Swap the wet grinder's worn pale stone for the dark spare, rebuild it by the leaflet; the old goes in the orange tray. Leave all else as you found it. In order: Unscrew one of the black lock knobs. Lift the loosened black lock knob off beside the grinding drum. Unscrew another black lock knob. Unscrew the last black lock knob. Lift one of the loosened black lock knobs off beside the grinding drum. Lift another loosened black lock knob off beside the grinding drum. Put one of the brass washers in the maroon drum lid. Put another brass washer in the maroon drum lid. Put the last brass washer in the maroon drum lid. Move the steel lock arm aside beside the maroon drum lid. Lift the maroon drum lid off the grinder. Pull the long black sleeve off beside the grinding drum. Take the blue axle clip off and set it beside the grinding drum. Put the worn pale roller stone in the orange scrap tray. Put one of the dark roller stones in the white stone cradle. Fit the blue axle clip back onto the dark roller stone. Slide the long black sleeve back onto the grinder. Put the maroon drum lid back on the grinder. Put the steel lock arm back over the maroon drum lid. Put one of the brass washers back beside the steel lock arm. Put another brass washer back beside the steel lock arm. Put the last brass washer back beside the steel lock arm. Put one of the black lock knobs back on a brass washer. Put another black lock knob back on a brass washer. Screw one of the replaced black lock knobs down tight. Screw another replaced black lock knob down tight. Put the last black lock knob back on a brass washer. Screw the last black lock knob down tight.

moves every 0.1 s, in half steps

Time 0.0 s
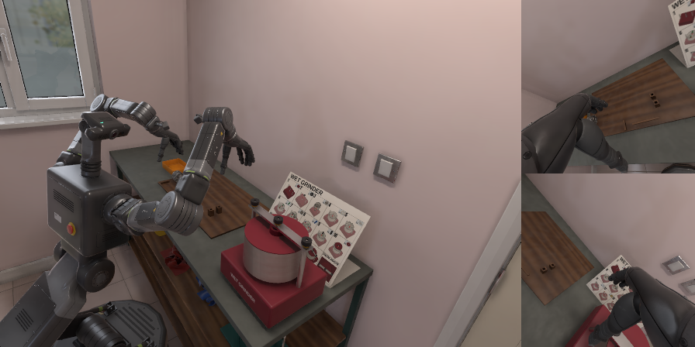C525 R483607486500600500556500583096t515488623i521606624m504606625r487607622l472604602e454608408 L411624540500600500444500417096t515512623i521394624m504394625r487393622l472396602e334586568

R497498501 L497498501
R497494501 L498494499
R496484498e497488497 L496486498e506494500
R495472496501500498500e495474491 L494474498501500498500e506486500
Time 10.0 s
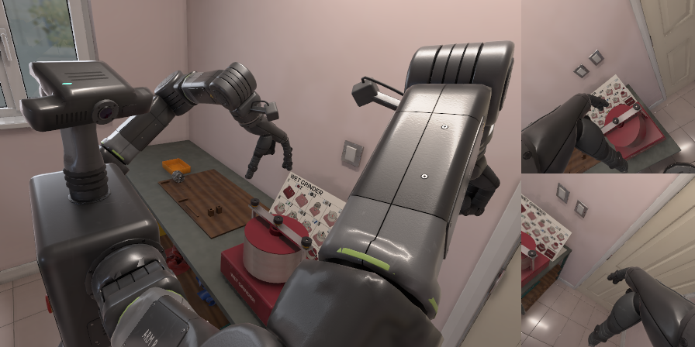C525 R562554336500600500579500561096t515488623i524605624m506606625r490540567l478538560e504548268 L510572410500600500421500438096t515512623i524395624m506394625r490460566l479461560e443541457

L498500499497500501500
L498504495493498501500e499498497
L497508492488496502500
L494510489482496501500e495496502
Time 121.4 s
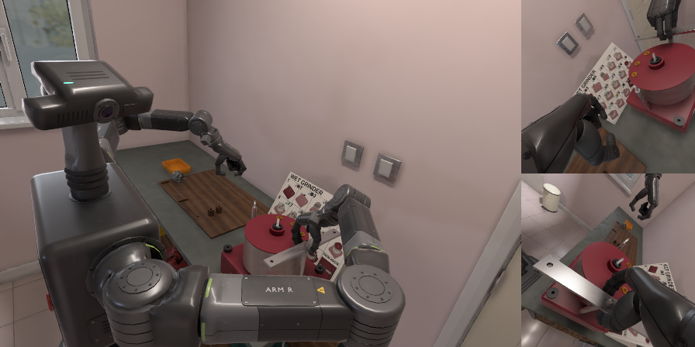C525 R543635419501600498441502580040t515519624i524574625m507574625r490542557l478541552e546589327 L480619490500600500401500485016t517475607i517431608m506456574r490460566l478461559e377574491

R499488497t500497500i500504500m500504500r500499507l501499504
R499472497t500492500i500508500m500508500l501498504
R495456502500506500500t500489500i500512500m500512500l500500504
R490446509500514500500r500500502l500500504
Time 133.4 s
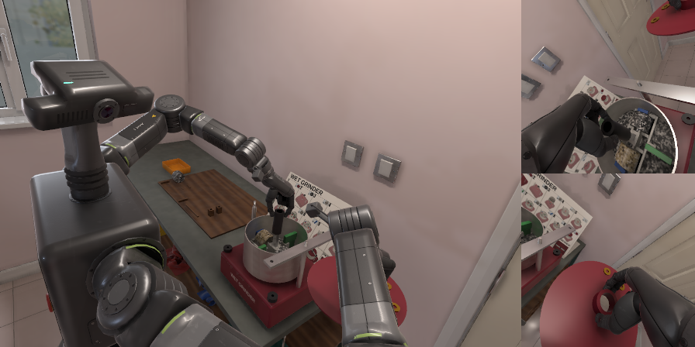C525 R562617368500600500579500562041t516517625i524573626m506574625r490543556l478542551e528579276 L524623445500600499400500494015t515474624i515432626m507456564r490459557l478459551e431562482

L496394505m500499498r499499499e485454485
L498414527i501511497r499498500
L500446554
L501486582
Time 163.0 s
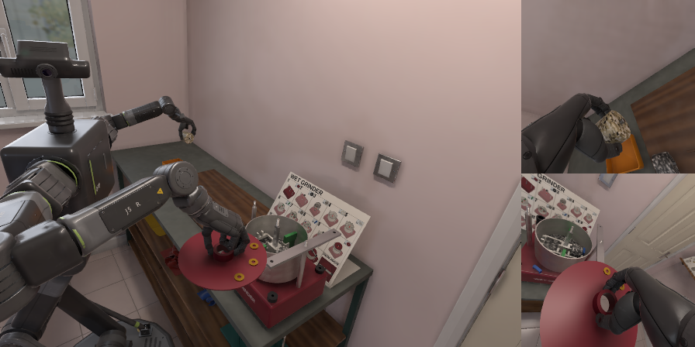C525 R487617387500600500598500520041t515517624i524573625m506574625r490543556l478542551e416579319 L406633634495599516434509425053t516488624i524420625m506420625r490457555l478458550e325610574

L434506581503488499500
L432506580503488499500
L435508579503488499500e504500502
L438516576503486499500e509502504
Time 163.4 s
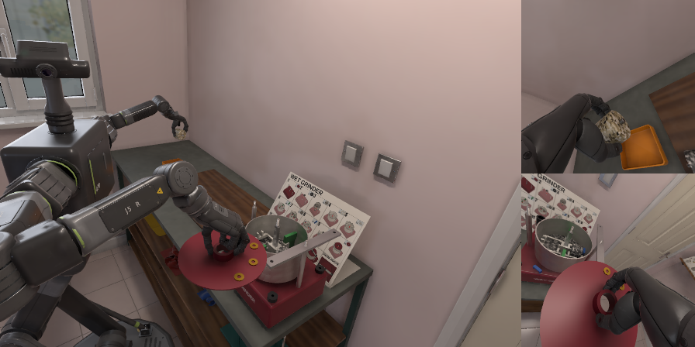C525 R487617387500600500598500520041t515517624i524573625m506574625r490543556l478542551e416579319 L389636655495598517442511419053t516488624i524420625m506420625r490457555l478458550e324610573

L440528573503486499500e511502505
L448550563503488499500
L460568551503492499500
L474584532
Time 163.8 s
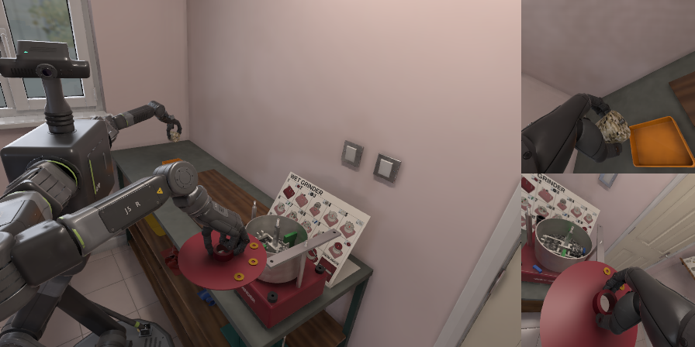C525 R487617387500600500598500520041t515517624i524573625m506574625r490543556l478542551e416579319 L377648669494598517450512414053t516488624i524420625m506420625r490457555l478458550e327610574

L487594516t501463490
L498584504e511518500
L503564499e512522498
L506534496e508512501
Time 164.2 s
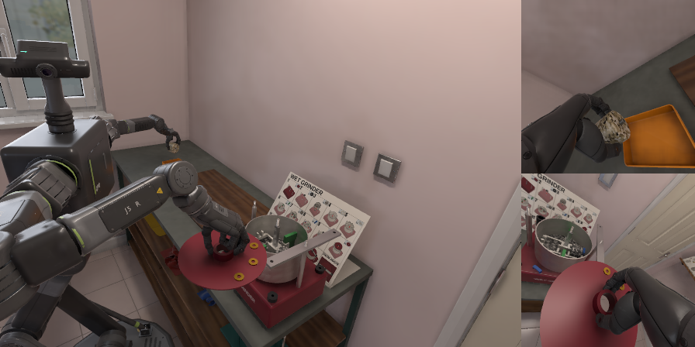C525 R487616387500600500598500520041t515517624i524573625m506574625r490543556l478542551e416579319 L374667672494598517450512414053t515488624i524420625m506420626r490457555l478458550e329614574

hold
L503494497
hold
L504498495
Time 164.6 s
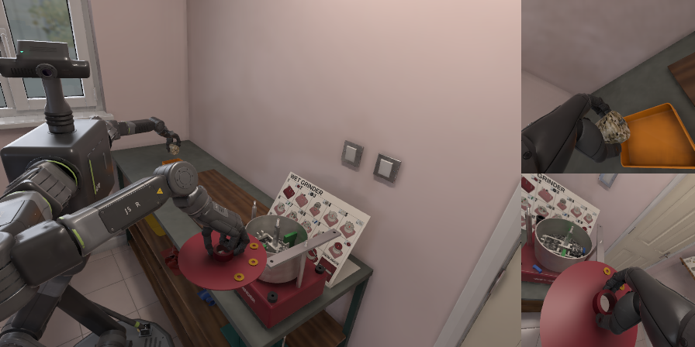C525 R487617387500600500598500520041t515517624i524573625m506574625r490543556l478542551e416579319 L375668672494598517450512414053t515488624i524420625m506420626r490457555l478458550e329614574

L512516487
L519538480
L526562474
L527570472e511534494
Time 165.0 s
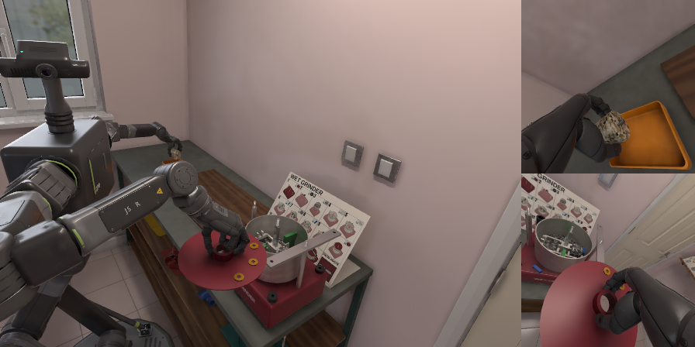C525 R487617387500600500598500520041t515517624i524573625m506574625r490543556l478542551e416579319 L378677668494598517450512414053t515488624i524420625m506420626r490457555l478458550e329616574

L517564481e520564482
L508552490e526572478
L504538495e525550486
L501524498t503471494i499515498m499513497e518528492
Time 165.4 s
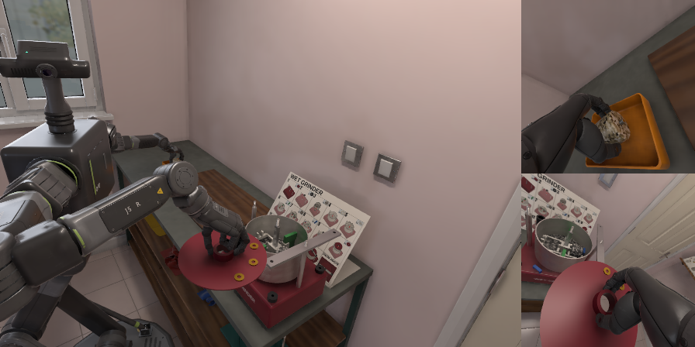C525 R487617387500600500598500520041t515517624i524573625m506574625r490543556l478542551e416579319 L380690666494598517450512414053t514488624i524420625m506420626r490457555l478458550e334629570

L501510498t501490499i500505499m500505499
L502500496500502500500t500501500i500499500m500499500
Lt500501500
Lt500501500i500498500m500498500
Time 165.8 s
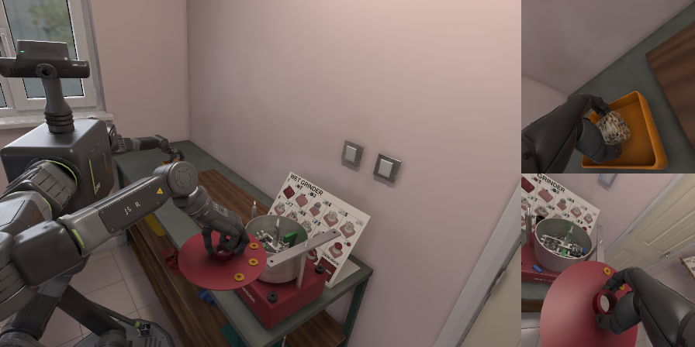C525 R487617387500600500598500520041t515517624i524573625m506574625r490543556l478542551e416579319 L381692666495598517449512415057t515490624i524418625m506418626r490457555l478458550e335630570

Lt500501500i500498500m500498500
Lt500505500i500494500m500494500r500501501l500501501
Lt500509500i500490500m500490500r500501502l501503503
Lt500507500i500492500m500493500r500502506l500501504
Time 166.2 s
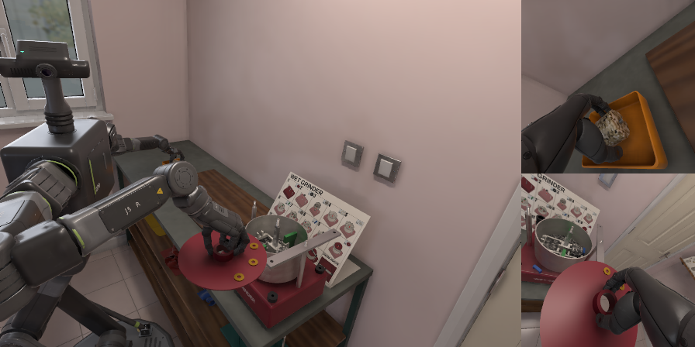C525 R487617387500600500598500520041t515517624i524573625m506574625r490543556l478542551e416579319 L381692666495598517449512415068t515495624i524412625m506412626r490458556l478459552e335630570

L503496497t500503500i500497500m500497500r500501504l501502504
Li500501500m500501500r501503504l501501505
Lt501499500r500501505l501501504
L502498496l501500504
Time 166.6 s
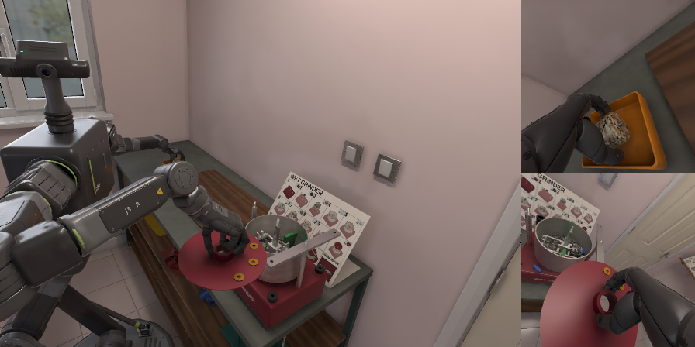C525 R487617387500600500598500520041t515517624i524573625m506574625r490543556l478542551e416579319 L381691665494598517449512415074t515498624i524409625m506409626r490461562l479461557e335630570

Lr500499504l500500502
Lt500499500
hold
L503496499t500501500i500498500m500498500
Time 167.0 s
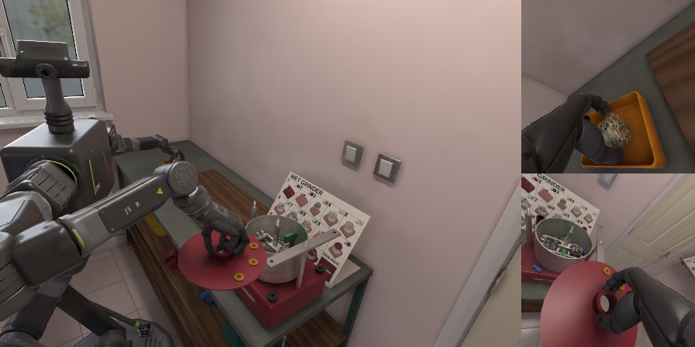C525 R487617387500600500598500520041t515517624i524573625m506574625r490543556l478542551e416579319 L381692665494598517449512415073t515497624i524409625m506410626r490460566l478461559e335630569

L503484497
L502470494
L502458494t500501500
L502446494
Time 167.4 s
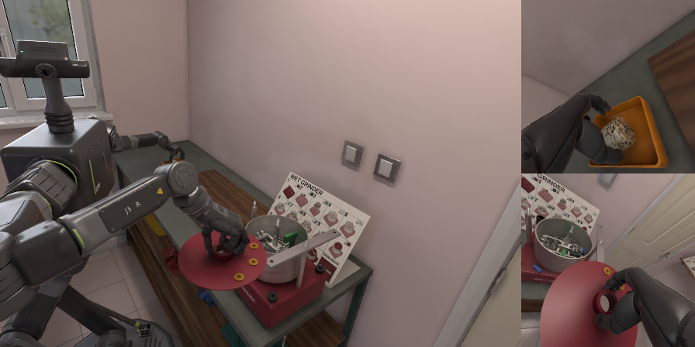C525 R487617387500600500598500520041t515517624i524573625m506574625r490543556l478542551e416579319 L381685664495598517449512415076t515498624i524408625m507408626r490460566l478461559e332629569

L503428493
L505416483499502502500
L515432454497512503500e466492488
L522458425493522506500e463506479
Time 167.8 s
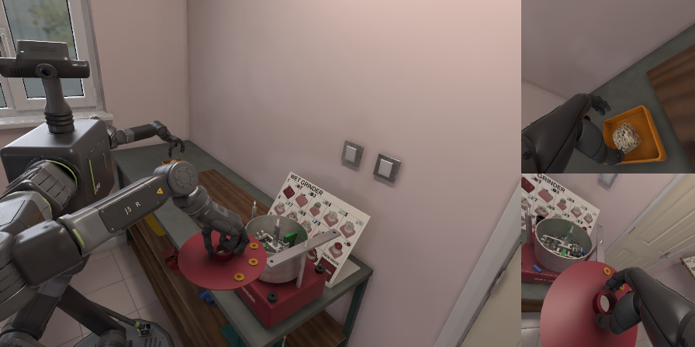C525 R487617387500600500598500520041t515517624i524573625m506574625r490543556l478542551e416579319 L383670657494598516444510418076t515499624i524408625m507408626r490460566l478461559e326625569

L526478409493526506500e462510476
L529488404493528506500e465510475
L529494404493528506500e469508476
L529496408491526505500e475504481
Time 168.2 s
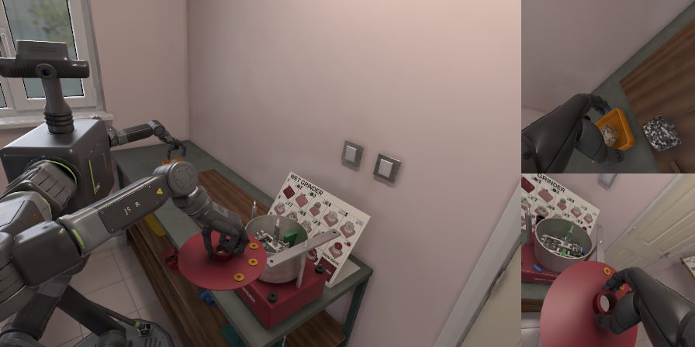C525 R487617387500600500598500520041t515517624i524573625m506574625r490543556l478542551e416579319 L389667637493599514428504431076t515499624i524408625m507408626r490460566l478461559e318627563

L524498421491522505500e482502486
L519498439494518504500e487500490
L513498464497510503500
hold
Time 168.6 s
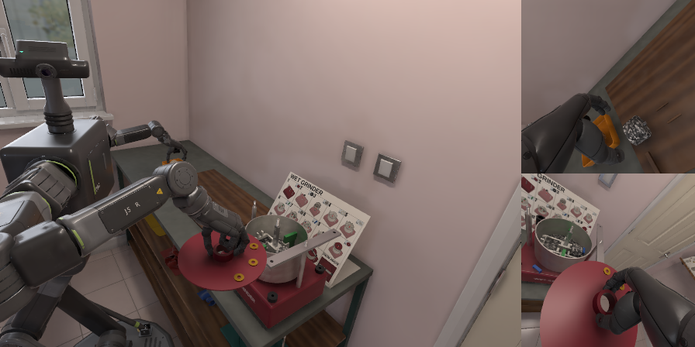C525 R487617387500600500598500520041t515517624i524573625m506574625r490543556l478542551e416579319 L392667626491599512421500438076t515499624i524408625m507408626r490460566l478461559e314627561

hold
hold
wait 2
L504500500
hold
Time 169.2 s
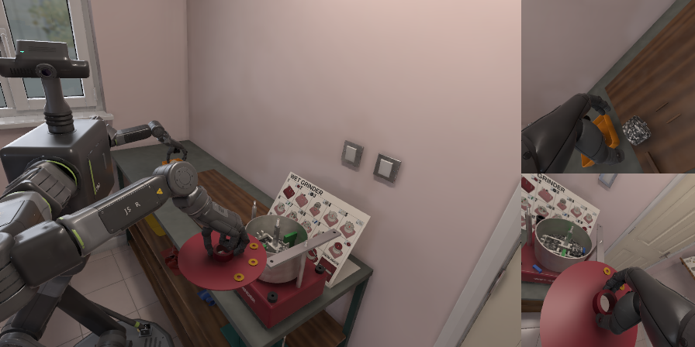C525 R487617387500600500598500520041t515517624i524573625m506574625r490543556l478542551e416579319 L392667626491599511421500438076t515499624i524408625m507408626r490460566l478461559e315627561

hold
hold
L506518496t500497500i500501500m500501499
L509542493t500490500i499505500m500504499r500500498l500500499
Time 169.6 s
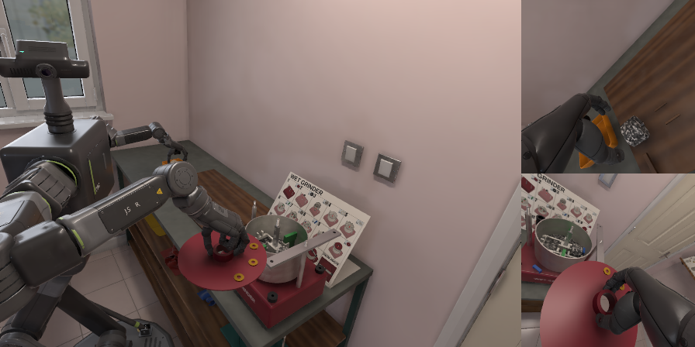C525 R487617387500600500598500520041t515517624i524573625m506574625r490543556l478542551e416579319 L393670626491599511421500438074t515497624i524408625m506408625r490460566l478461559e315627561

L513562490t500496500i499502500m500501500r499500500l501500500e506522492
L513574488498500499500t500501500i500501500e511528489
L509568493m500499500r500500501l500500501e508524490
L505554498
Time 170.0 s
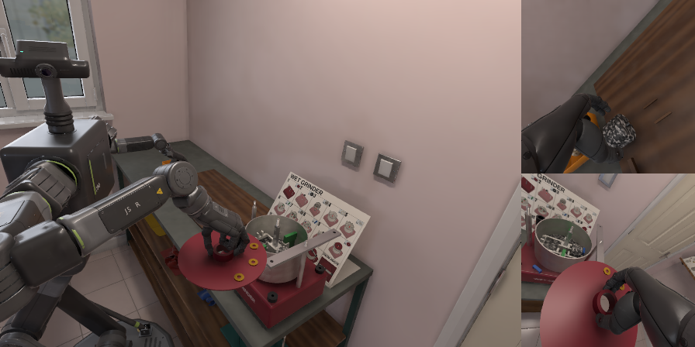C525 R487617387500600500598500520041t515517624i524573625m506574625r490543556l478542551e416579319 L395683624491599510421500438071t515495624i524410625m506409625r490460566l479461559e317632559

L501540498
L501526498
L501514498
hold
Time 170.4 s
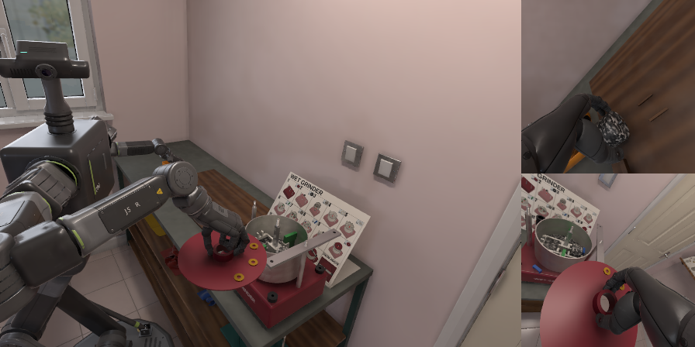C525 R487617387500600500598500520041t515517624i524573625m506574625r490543556l478542551e416579319 L395690624491599510421500438071t515496624i524410625m506409625r490460566l478461560e317633559

hold
Lt500497500i500503500m500503500
Lt500495500i500505500m500505500
Li500505500
Lt500495500i500505500m500505500
Lt500496500i500505500m500505500
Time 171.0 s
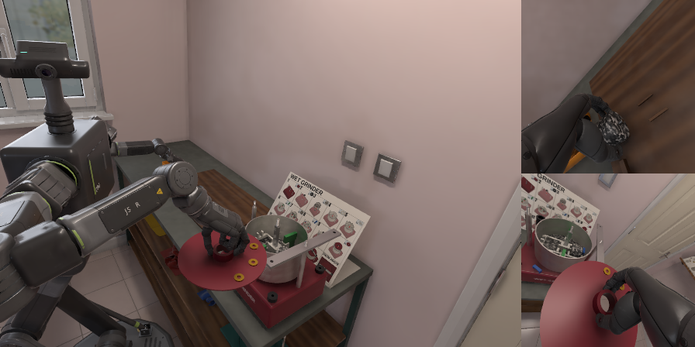C525 R487617387500600500598500520041t515517624i524573625m506574625r490543556l478542551e416579319 L395690624492599510421500438061t515491624i524416625m506414625r490460566l478461560e317633559

Lt500496500i500505500m500505500
Lt500496500i500501500m500505500
Lt500501500m500505500
Lt500493500i500504500m500503500
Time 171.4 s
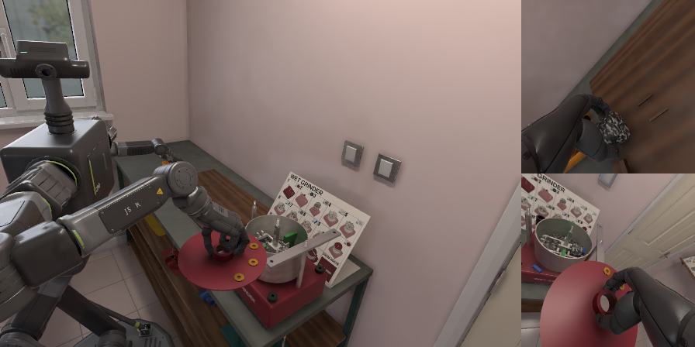C525 R487617387500600500598500520041t515517624i524573625m506574625r490543556l478542551e416579319 L395690624492599510421500438057t515490625i524417625m506419625r490460566l478461560e317633559

Lt501479497i499511499m500508498r500500497l501499498
Lt502465493i498517498m499514497
Lt503464491i498518497m499516495r500500497l501499497
Lt503463490i498520496m499519495r500500497l501500497
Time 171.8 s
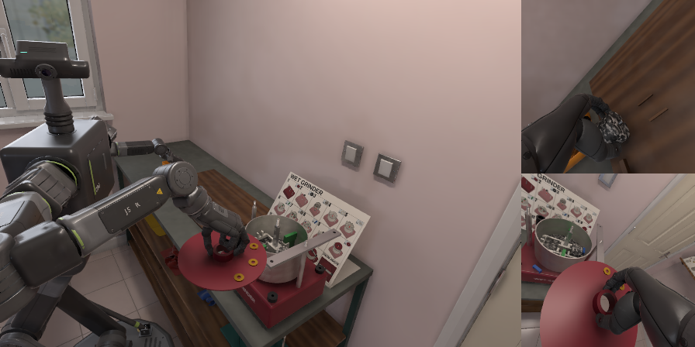C525 R487617387500600500598500520041t515517624i524573625m506574625r490543556l478542551e416579319 L395690624492599510421500438053t515487624i523419625m506420625r490460563l479460558e317633559

Lr500500497
Li499520497r500500497l500500498
Lr500500497l500500498
hold
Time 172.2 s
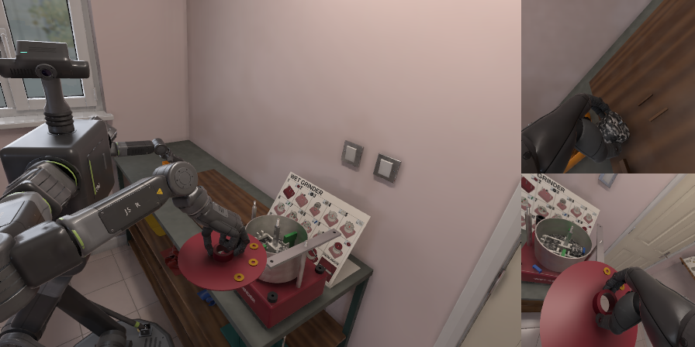C525 R487617387500600500598500520041t515517624i524573625m506574625r490543556l478542551e416579319 L395690624492599510421500438053t515487624i524419625m506420625r490460560l479460554e317633559

Rt503530492i499486497m499485495 L502496501r500499497l500499498
L502484501
L502464501
L505436498r499499499l500499498e494486504
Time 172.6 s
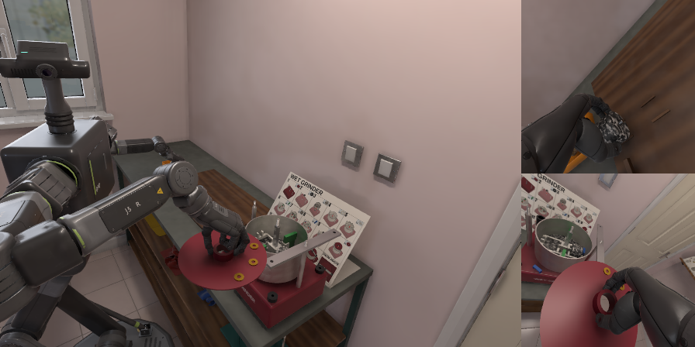C525 R487617387500600500598500520041t515517624i524573625m506574625r490543556l478542551e416579319 L395685624491599510421500438053t515487624i524419625m506420625r490459557l479459552e317632559

L510418491e495484507
L534422469500504500500
L560434444500506500500r500499499
L573446433500508500500e523488522
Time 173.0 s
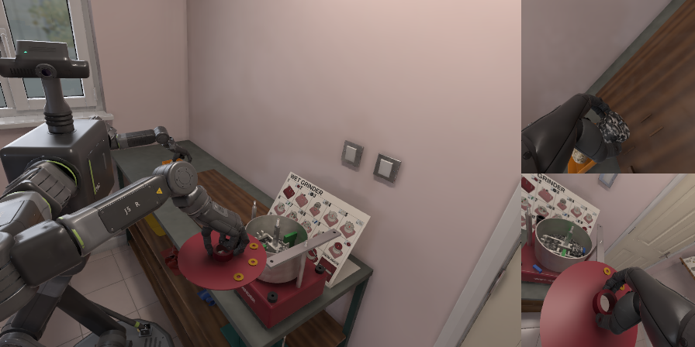C525 R487617387500600500598500520041t515517624i524573625m506574625r490543556l478542551e416579319 L403670616492599511420500441052t515487624i524419625m506420625r490458556l478458551e317628562

L579456429500508500500e531490526
L577460428500508500500e537484530
L575458427500508500500e537460541
L574458424500510500500e541424553
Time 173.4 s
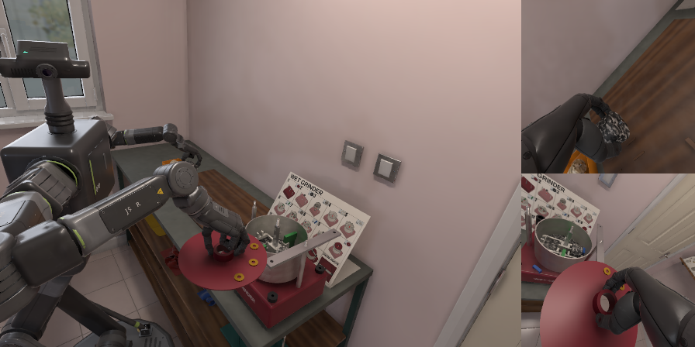C525 R487617387500600500598500520041t515517624i524573625m506574625r490543556l478542551e416579319 L420662600493599512416500446052t515487624i524419625m506420625r490458556l478458551e324624569

L573458422500510500500e550400557
L571460421500508500500e559394552
L569460420500508500500e573398543
L568460420498508499500e580412533
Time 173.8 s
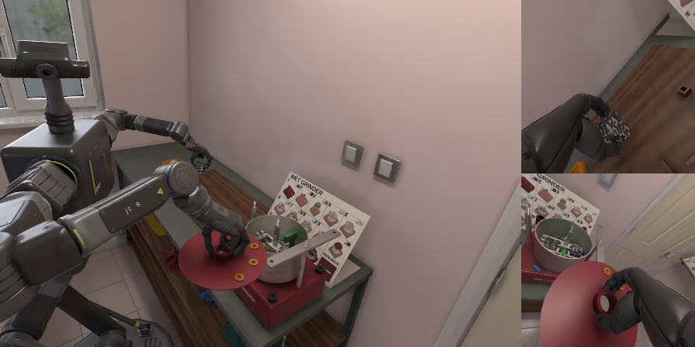C525 R487617387500600500598500520041t515517624i524573625m506574625r490543556l478542551e416579319 L434655585493599513413500451052t515487624i524419625m506420625r490458556l478458551e338601580

L566458417498508499500
Re501500498 L565458416500508500500e588442512
L562458413500510500500
L558460411498510499500
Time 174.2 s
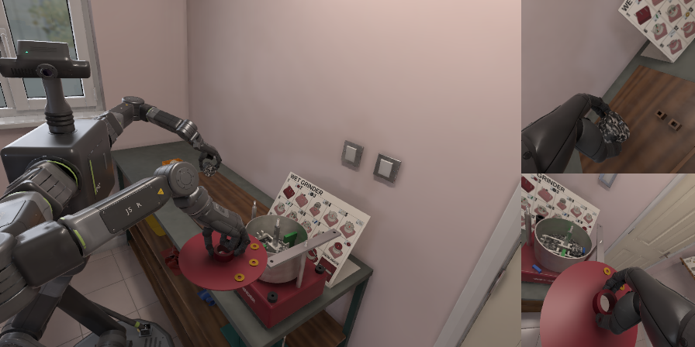C525 R487617387500600500598500520041t515517624i524573625m506574625r490543556l478542551e416579319 L450646565494599512409500458052t515487624i524419625m506420625r490458556l478458551e357588583

L557454413500508500500
L552458409500508500500
L549458408500510500500e587450477
L546458409500510500500
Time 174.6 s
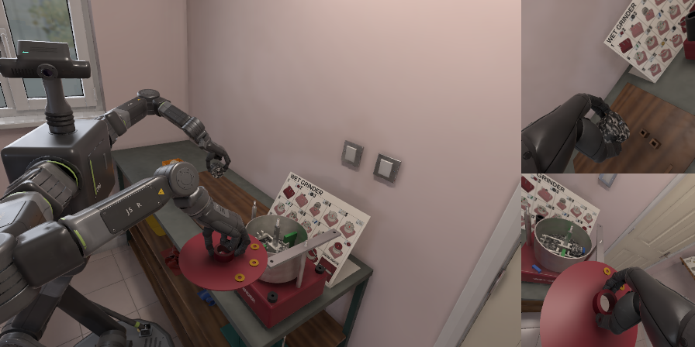C525 R487617387500600500598500520041t515517624i524573625m506574625r490543556l478542551e416579319 L461637545495599513407500464052t515487624i524419625m506420625r490458556l478458551e377578580

L544456408500508500500
L541458406498508499500t502464491m500518495
L541458405499508497500e579458450
L539460406501508498500e577458443
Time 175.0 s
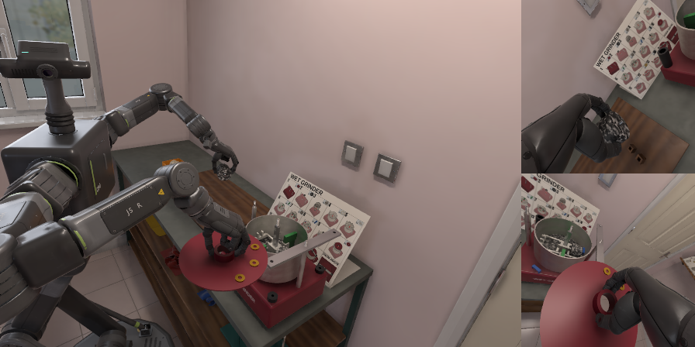C525 R487617387500600500598500520041t515517624i524573625m506574625r490543556l478542551e416579319 L471629524496599513405500469053t515487624i524419625m506420625r490458556l478458551e395569571

L536458402500510500500e573462439
L533458403500508500500e566468439
L533458403498508499500e562470433
L531460404498508499500e557472430
